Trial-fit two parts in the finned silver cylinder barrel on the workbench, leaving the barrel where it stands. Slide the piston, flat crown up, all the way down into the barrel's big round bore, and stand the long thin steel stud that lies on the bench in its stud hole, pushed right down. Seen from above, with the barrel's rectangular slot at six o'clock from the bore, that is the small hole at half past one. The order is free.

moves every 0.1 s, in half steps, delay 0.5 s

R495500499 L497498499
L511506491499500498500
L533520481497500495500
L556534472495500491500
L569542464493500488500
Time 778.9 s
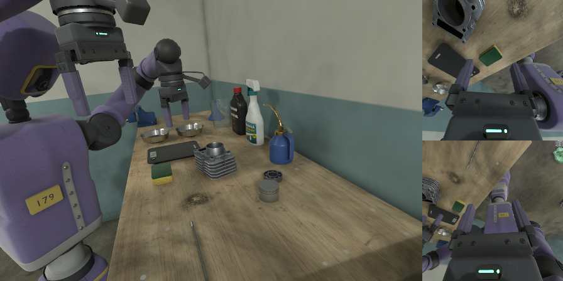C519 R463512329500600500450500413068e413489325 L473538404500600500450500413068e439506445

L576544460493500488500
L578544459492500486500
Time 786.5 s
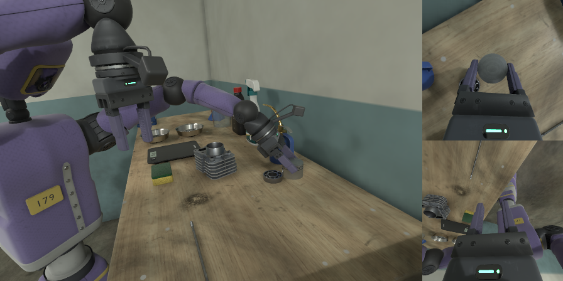C519 R470532334500600499430499429032e416493318 L545564383560576476463500407051e466511422

R523582516502530499500e540564509 L420484554501506502500e434512553
R521576516500528500500e537566511 L420492554503506501500e425502542
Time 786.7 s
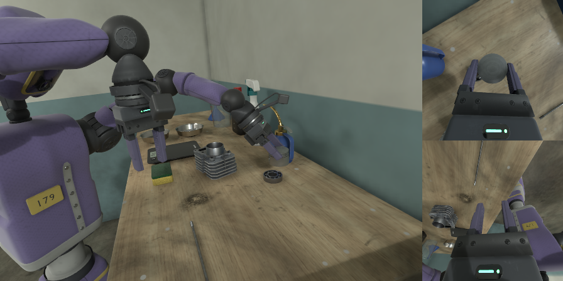C519 R472540335499600500423500436032e418495318 L539559387560576475461500408051e462509427

R517564513499524498500e529560513 L415496557503508501500
R512548509499518498500 L414500559501508502500
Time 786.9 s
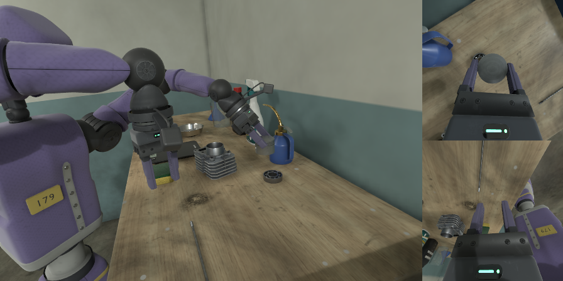C519 R476553338499600500415499448032e425503318 L529552394559576473459500409051e451511440

R503526505 L426504552501506502500
L444508540501504502500
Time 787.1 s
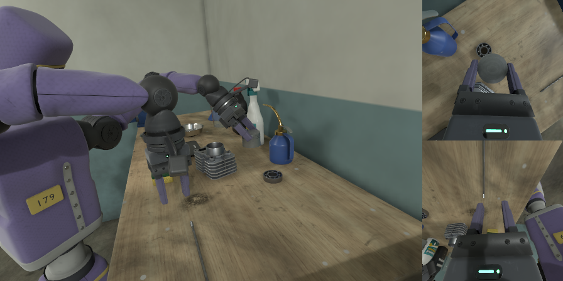C519 R480562340500600500409500459032e428509318 L521550400558576471456500410051e443512447

L465516523
L483520510500502500500
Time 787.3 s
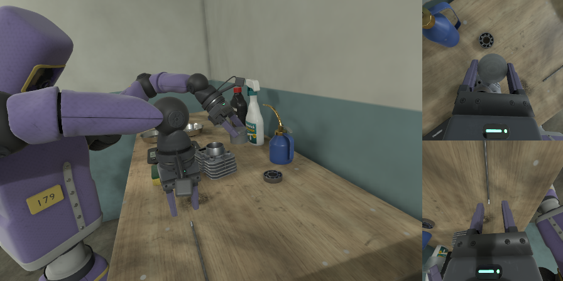C519 R482570342499600500405499468032e431515319 L512549406558576471454500411051e433512451

L493514504
R497498499
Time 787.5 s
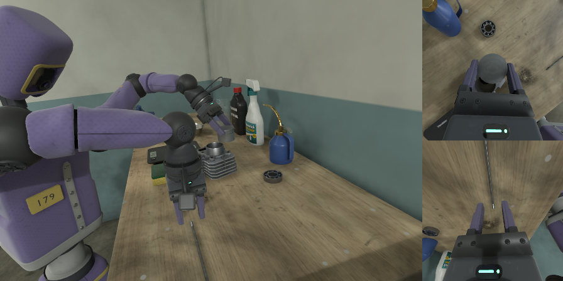C519 R483575343499600500404499473032e433518320 L504550413557576469452500412051e424512453

hold
hold
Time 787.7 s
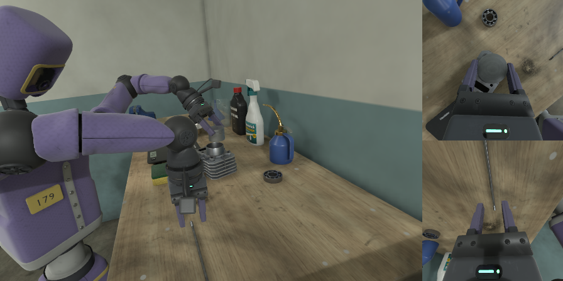C519 R483575343500600500404500473032e433518320 L499551416556576468451500413051e419512454

hold
hold
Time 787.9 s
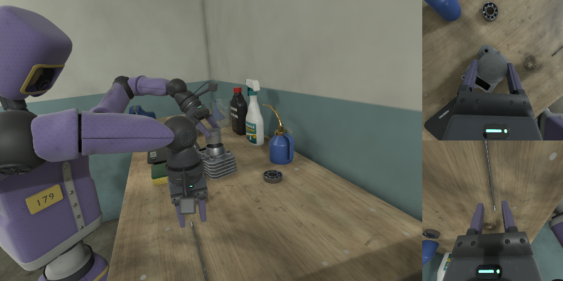C519 R484575343500600500404500473032e433518320 L498553417556576468450500413051e419513454

R492498498 L499498498
L502498499
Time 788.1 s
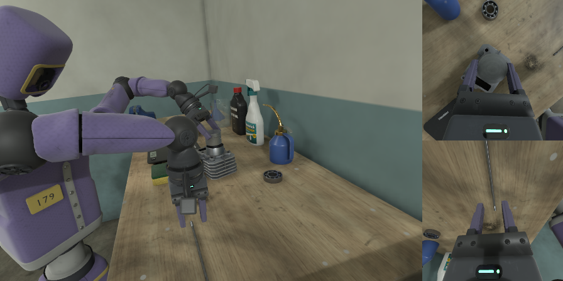C519 R484575343500600500404500473032e433518320 L498554417556576468450500413051e419513454

hold
R495498499
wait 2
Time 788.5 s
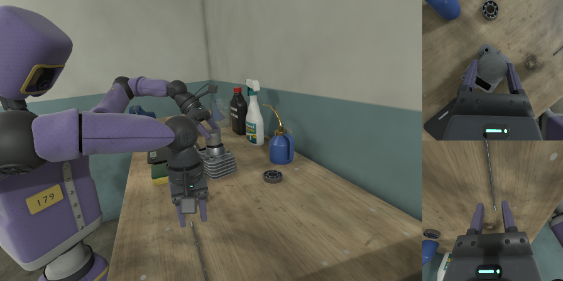C519 R484575343500600500404500473032e433518320 L498554417556576468450500413051e419513454

L496502500
L497506499
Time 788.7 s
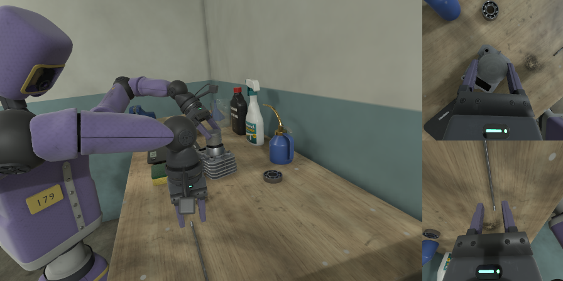C519 R483575343500600500404500473032e432517320 L498554417556576468450500413051e419513454

L497506499
L497506499
L496508500
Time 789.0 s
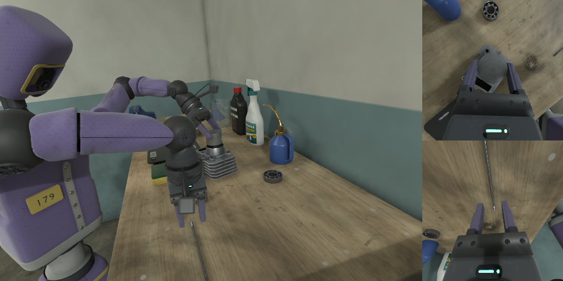C519 R483575343500600500404500473032e432517320 L498554417556576468450500413051e419513454

L495508499
hold
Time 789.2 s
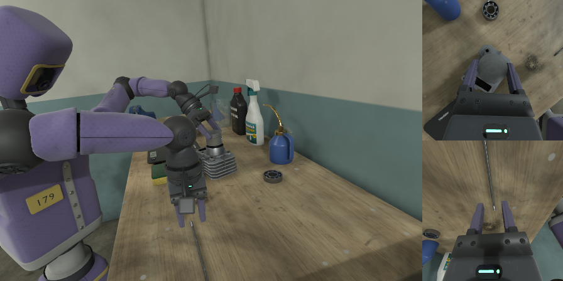C519 R483575343500600500404500473032e432517320 L498555417556576468450500413051e419513454

hold
L497504499
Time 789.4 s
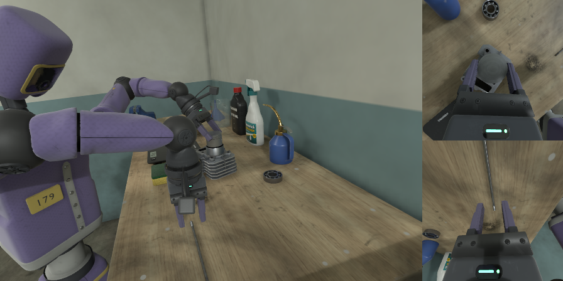C519 R483575343500600500404500473032e432517320 L498555417556576468450500413051e419513454

hold
hold
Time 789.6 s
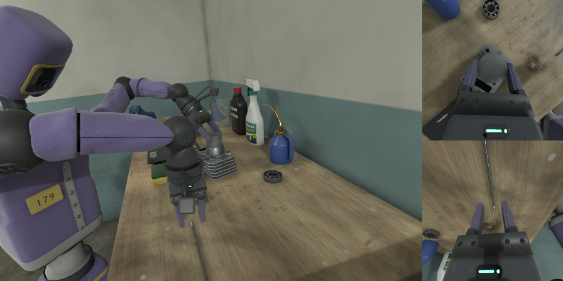C519 R483575343500600500404500473032e432517320 L498556417557576468450500413051e419513454

L496502498500508504500
L496502498503518505500
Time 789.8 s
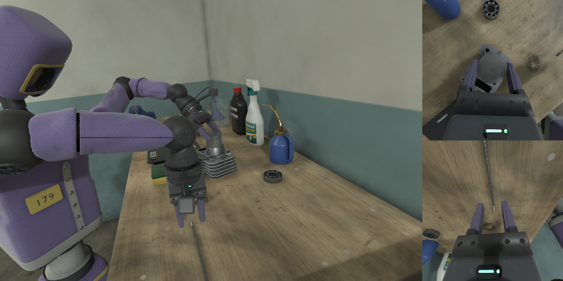C519 R483575343500600500404500473032e432517320 L498556417557576468450501413051e419513454

L496498498502522503500
L496496498500522500500
L496496498499522498500
